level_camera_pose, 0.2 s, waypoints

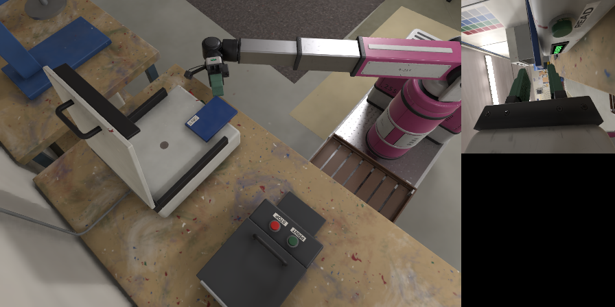R -82 806 627, 13 0 -99, 0 100 0, 33. Camera 904, -4 90 43, 100 5 0
R480701407513500401500600500033

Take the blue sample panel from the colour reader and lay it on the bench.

R480702406
